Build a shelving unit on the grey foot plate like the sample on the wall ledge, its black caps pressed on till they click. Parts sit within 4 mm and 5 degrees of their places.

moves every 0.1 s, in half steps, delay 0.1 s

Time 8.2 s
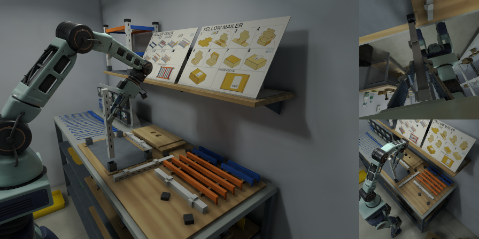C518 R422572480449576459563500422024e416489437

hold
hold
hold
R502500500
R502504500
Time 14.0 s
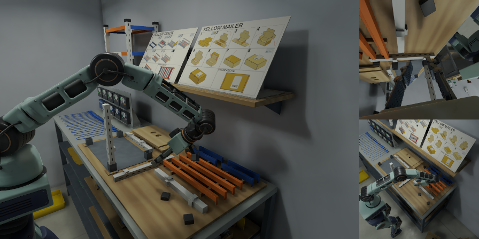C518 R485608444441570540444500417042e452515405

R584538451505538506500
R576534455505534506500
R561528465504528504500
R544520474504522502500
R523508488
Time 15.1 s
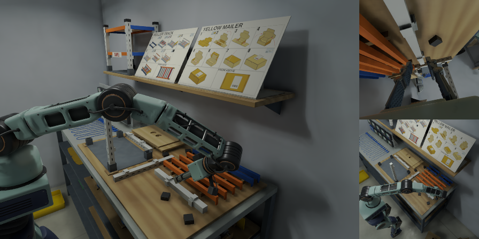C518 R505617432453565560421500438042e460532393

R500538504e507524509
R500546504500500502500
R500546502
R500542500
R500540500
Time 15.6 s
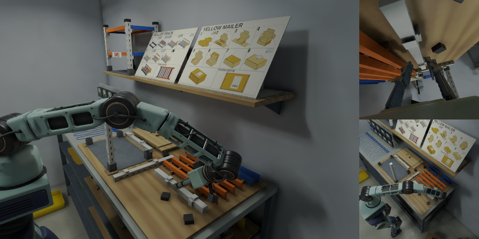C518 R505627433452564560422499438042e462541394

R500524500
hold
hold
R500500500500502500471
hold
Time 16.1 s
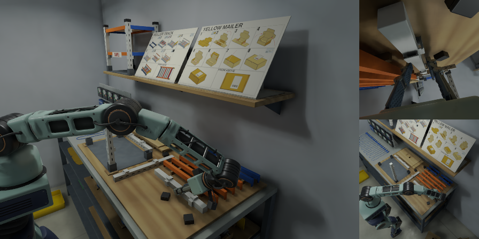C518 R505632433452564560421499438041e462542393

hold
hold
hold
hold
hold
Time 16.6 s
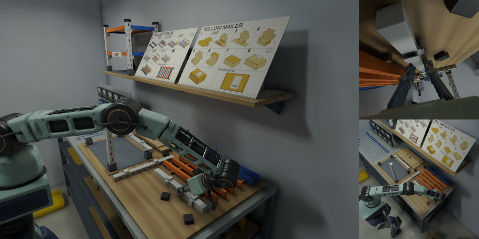C518 R505632433453564560421499439024e462542393

hold
R495476506496498498500
R487450517494498497500
R475424536487498491500
R462414551481496490500
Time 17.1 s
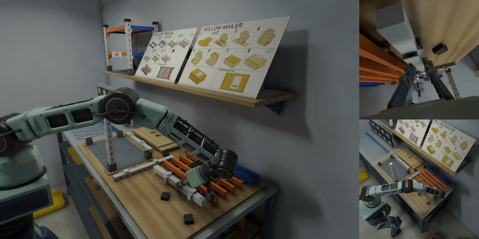C518 R502623436455569556421499438024e459529397

R455408564477496486500
R453414564475496484500
R454418566472496482500e416394572
R456426568470498479500
R458434572468500477500
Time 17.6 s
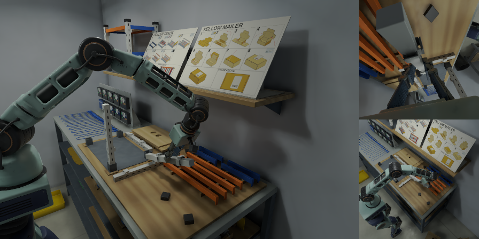C518 R491602452466586538422497437024e442501411

R458440570468500475500
R460444572470500475500
R458446576470500473500
R458448576468500473500
R458450576468502473500
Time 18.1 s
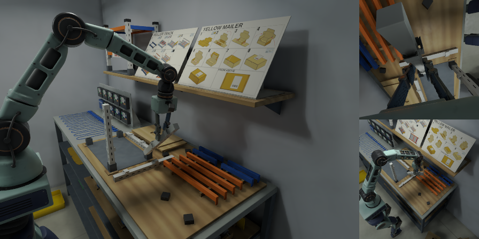C518 R480587472492599508422498438024e416484427

R460452574468502475500
R456452574466502475500
R456452574466502473500
R454454574465500471500
R454456572466500473500
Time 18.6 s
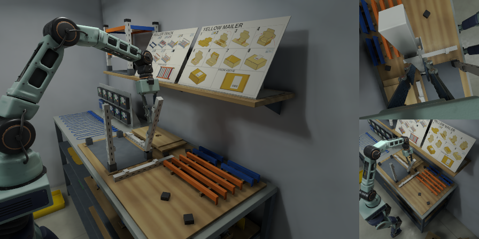C518 R468574492518595476420499439024e401485443

R454462576466498473500e460560590
R460482570470498475500
R465504559474498476500
R477528536483498485500
R491542513494500495500
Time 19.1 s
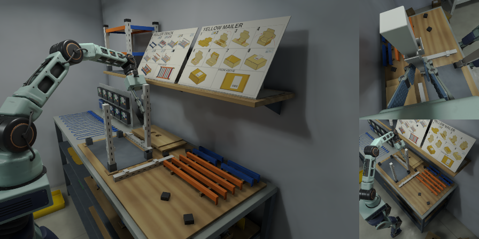C518 R457570511540577450421501438024e391504468

R500530500
hold
hold
hold
hold
R500502502
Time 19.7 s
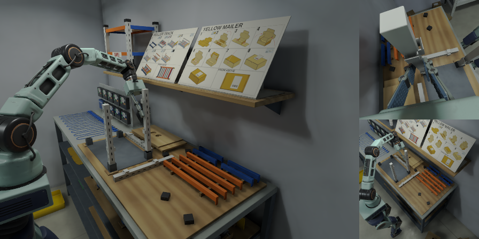C518 R457574511540577450421501439024e391505469

R498506502
R498510502500500502500
R498512500
R500510500
R500510500
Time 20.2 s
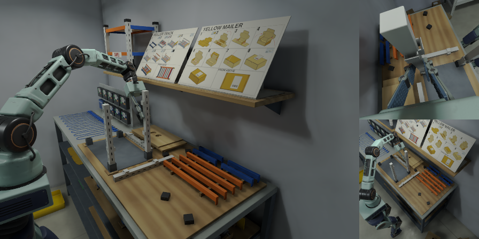C518 R457576511539577450421500439024e391506469

R500510500
R500512500
R498510500
R498508500
R500510500
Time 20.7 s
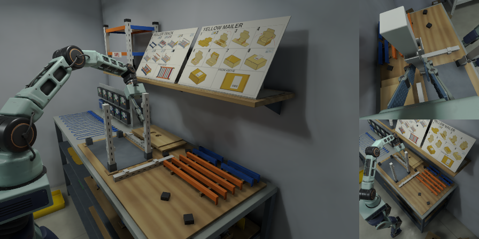C518 R457580511539577450421500438024e391507470

R500510500
R500510500
R500510500
R500510500
R500510500
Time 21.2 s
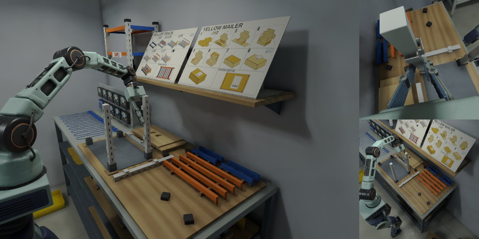C518 R457583511539577450421500439024e391508470

R498510500
R498508500
R500510500
R500510500
hold
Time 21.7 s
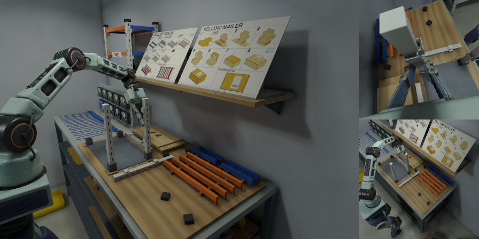C518 R457586511539577450421500438024e392508471

hold
R500502500500500500510
R500502500500500500506
hold
hold
R498496502500500500516
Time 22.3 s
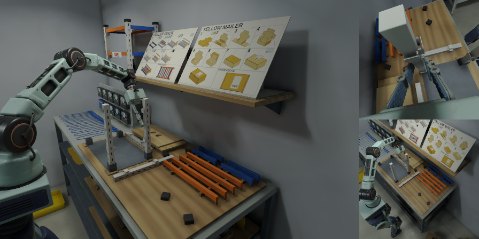C518 R457586511540577450421500438030e392508471

R489480513
R480466526502496500503
R472472545506480503500
R471490555509462509500
R477522554511446515500
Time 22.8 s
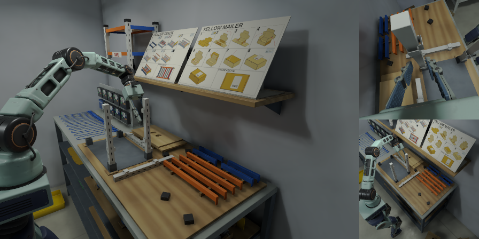C518 R452581519543579457428501431035e388506470

R486550549512434521500
R488564547512428523500
R488566547510430523500
R488564547506432526500
R488564547502430526500
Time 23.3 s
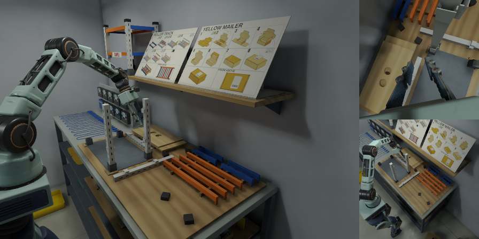C518 R448594531543589488476499403035e390498463

R490564545500432524500
R488566545498432524500
R490564541496434524500
R491556535496442520500
R492546529495454514500
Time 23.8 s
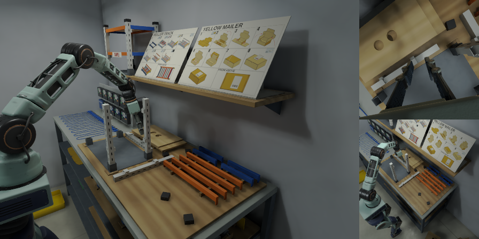C518 R444613544519598508544499410035e409507463

R494534521495468510500
R497518510499482506500
hold
hold
hold
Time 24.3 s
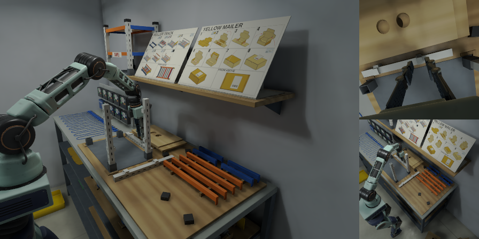C518 R443619548511599508561500421035e413513465

R500520502494500505500
R502536502491500511500
R504540502489500515500
R504530502489500513500
R502518502493500509500
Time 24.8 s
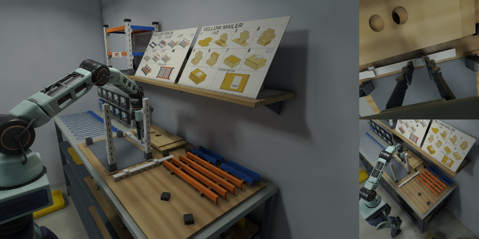C518 R444624548504600503561500421035e416521468

hold
hold
R500498498500500500473
hold
hold
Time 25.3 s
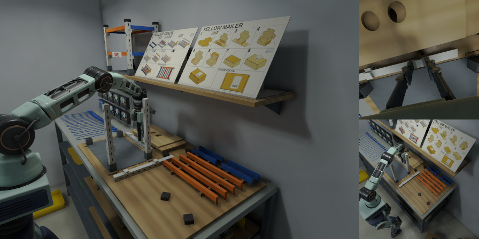C518 R444627548500600499561499421031e417527470

hold
hold
hold
hold
hold
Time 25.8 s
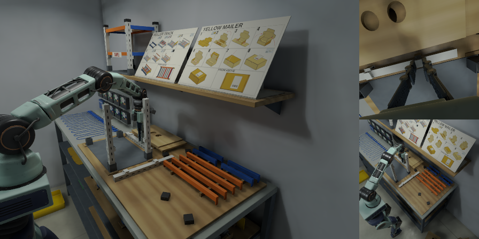C518 R444627548500600499561499421019e417527470

R494476495502504498500
R483452487504510496500
R463428471507520493500e465398463
R448418456511528491500
R439412447511532489500
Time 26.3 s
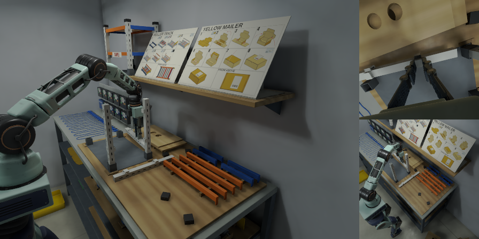C518 R437614542506600505549501413019e410507462

R437412445511534487500
R442414453513534485500
R446412459514536481500
R451410464516536477500
R456412474520536472500
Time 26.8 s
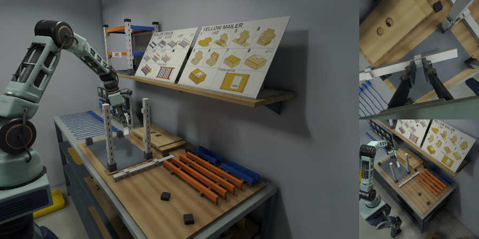C518 R422590530527595514519509402019e388482444

R461424493525534468500
R463436515529530463500
R470464545533520465500
R478492572539508466500
R482514588544502470500
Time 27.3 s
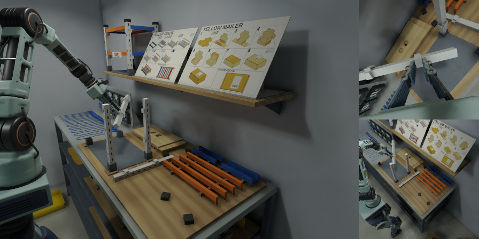C518 R413577537559575530503536407019e370479441

R476524592544498478500
R466528591547498490500
R459526582548500500500
R452524570549502508500
R446522567553504513500
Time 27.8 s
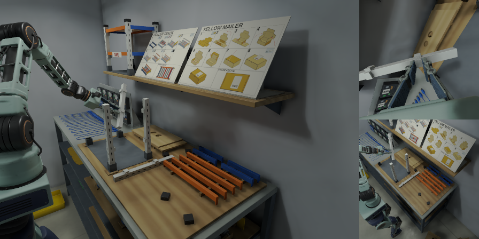C518 R404584559564552557504572430019e356490454

R451516558555508511500
R459512554557510507500
R470508553560516501500
R482504548560522497500
R489516539553524491500
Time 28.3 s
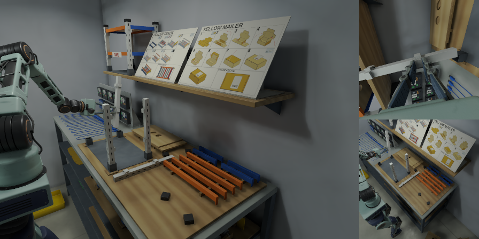C518 R394587573569523568495596472019e345503464

R496532526541520486500
R499548514525512490500
R500548504510504495500
R502528498
R500506498500498500500
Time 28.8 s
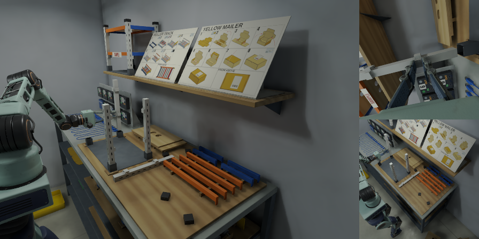C518 R393597578579500562500600499019e337532476

R500498500
hold
hold
R500504500502500498500
R500508500
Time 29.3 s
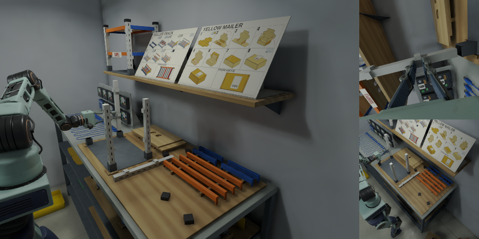C518 R393597578578500562500600499019e337532476

R502510500
R502508500
R502508498
R500510498
R500510500
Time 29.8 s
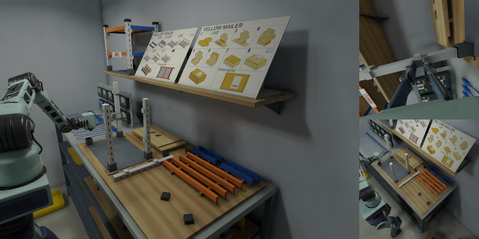C518 R394600578578500562501600500019e337534477

R500510500
R498510500502500500500
R498510500
R498510500
R500510500
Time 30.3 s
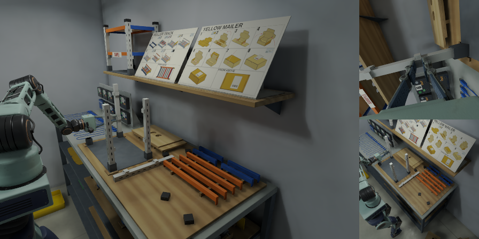C518 R394603578578499562501600500019e336537477

R500510500
R500510500
R498510500
R498510500
R500510500
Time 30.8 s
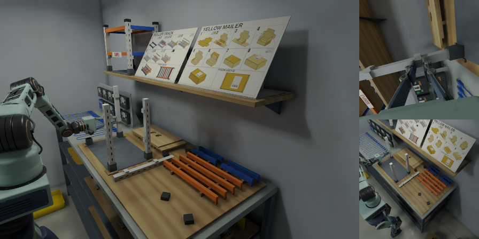C518 R394606578578499562501600500019e336540478

R500510502
R500508502
R498508500
R500510500
R500510500
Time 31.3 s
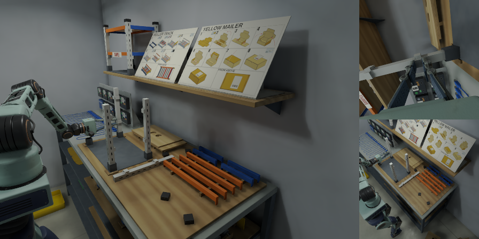C518 R394609578578499562501600500019e336542478

R500506500
hold
hold
R500502500500500500510
R500502502500500500505
hold
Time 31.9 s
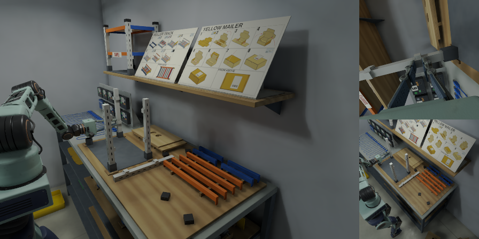C518 R394610578578499562501600500022e336543479

R500500500
R493498489498502502517
R481498470498504504500
R493490448495512512500
R526482433490524525500
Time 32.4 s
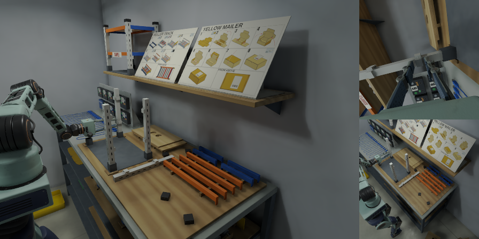C518 R391610574580502560498600499042e335538477

R554474425487532535500
R561472422487534537500
R559468421489534537500
R557464419489532539500
R557460417492530541500
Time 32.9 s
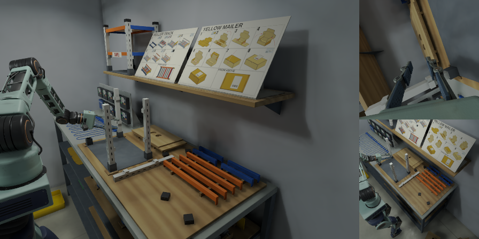C518 R405602553587534535466594494041e350509470

R557456415494528541500
R555454415496524541500
R553454417497520540500
R557450415499518540500
R555450417499514540500
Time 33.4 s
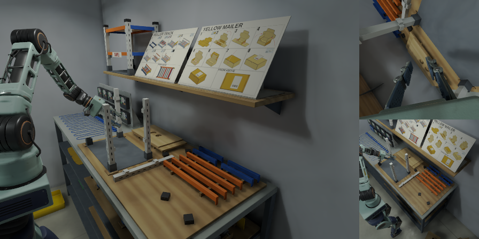C518 R420590530574566515433574501041e369485450

R555448417499512540500
R555448417502512542500
R557454417503514540500
R561460416505514540500
R565478418509518537500
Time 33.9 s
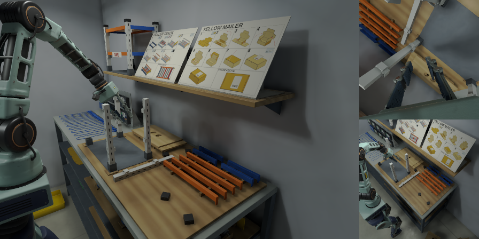C518 R433578510549587510413548510041e380474429

R570504424517524533500
R570532432520528526500
R565552440522532518500
R554566449523534512500
R536574457525536506500
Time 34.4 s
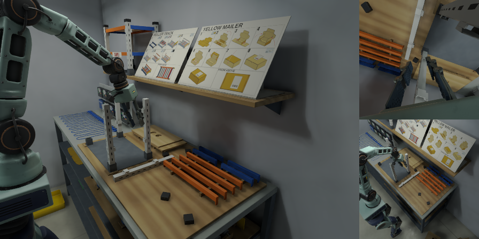C518 R452584488525595519410516539041e388471418

R521580462522536502500
R505578467520534498500
R496576472520532496500
R490576475520532494500
R490568477516530495500
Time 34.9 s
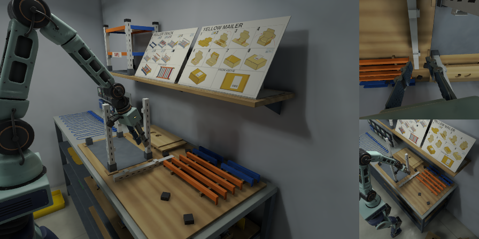C518 R456603480531591528425505566041e393473421

R492556483512524497500
R497536488508516497500
R497516494
R498502498
hold
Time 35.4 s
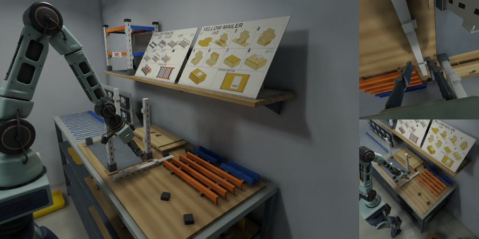C518 R454615476540587530439500579041e395477430

hold
R500518500
R500536500
R502548498
R500546500
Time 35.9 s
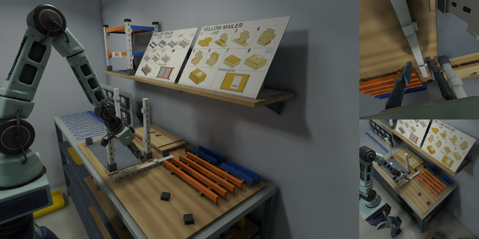C518 R454621475540587530439501579041e399480435

R500544498
R500540500
R498524500
hold
hold
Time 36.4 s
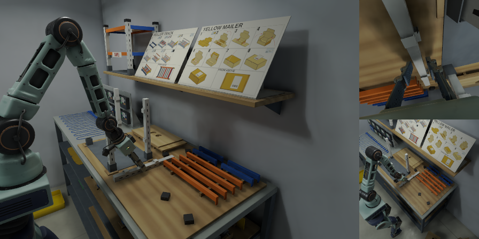C518 R454630475540587530439500579041e405485441

R500500500500500502471
hold
hold
hold
hold
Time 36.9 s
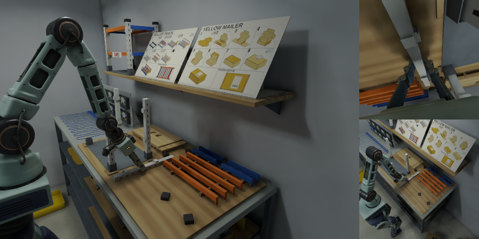C518 R454630475539587530439500579024e405485440

hold
hold
hold
R505476506498502504500
R509452511497504510500
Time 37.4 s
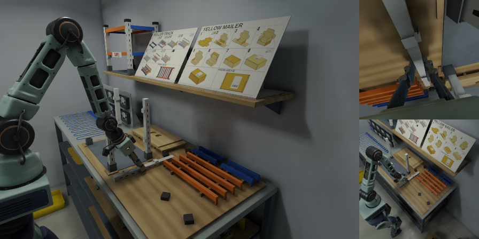C518 R454628476538588529439500579024e404484439

R520434520494510523500
R529424530489514533500
R535416535489516539500
R533416537492518541500e525506488
R529418536494518543500
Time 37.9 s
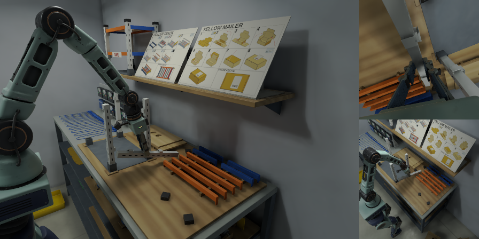C518 R462608483511598516452491587024e406480429

R521420534494520543500
R506418528492530541500
R487420517491538539500
R464426505491544537500
R445436495491550533500
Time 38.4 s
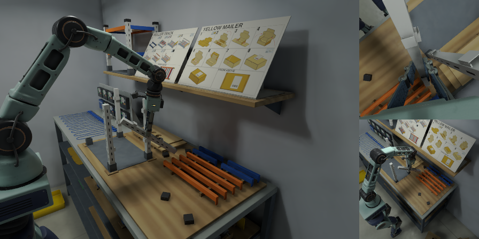C518 R461587489476596510486486598024e414485432

R427446496493550531500
R414452503494550529500
R409464520494544527500
R403472537496536526500
R400480555498526524500
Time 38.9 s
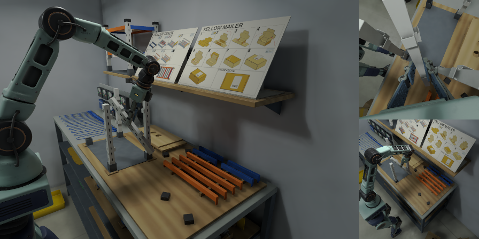C518 R438575493458588520532494595024e405479427

R399486567500520520500
R400490575500516520500
R402492577502516520500
R402492577506516520500
R406490574508516517500
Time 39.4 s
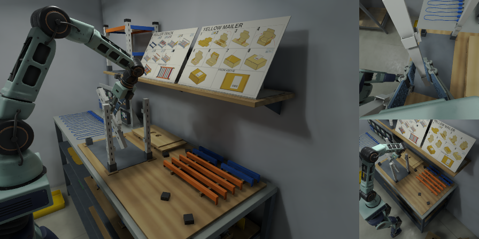C518 R410573513446579528548501588024e400478431

R406486576509518515500
R404488579512520517500
R404486577516520517500
R408484572516522517500
R410480568518526517500
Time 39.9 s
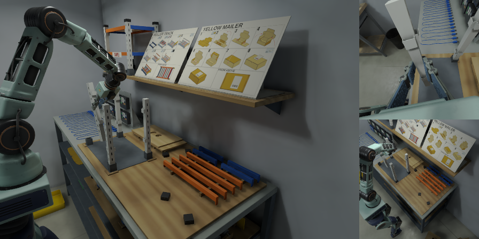C518 R384570534441566547563501577024e395478432

R407482564519528516500
R416498555517526515500
R432520546515524513500
R462540527511516509500
R489546509
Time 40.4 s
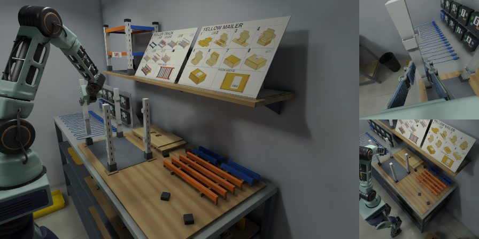C518 R365571547446551567578501562024e392477433

R500530500
R502510500
hold
hold
hold
R502502498
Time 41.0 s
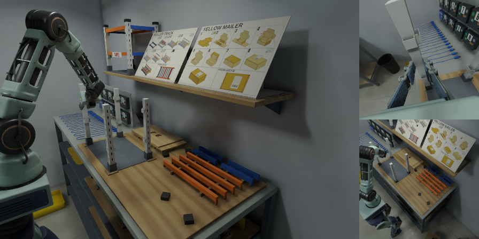C518 R364576547447550568579501562024e394480437

R504506498
R504508500
R502510500
R500510500
R500510498
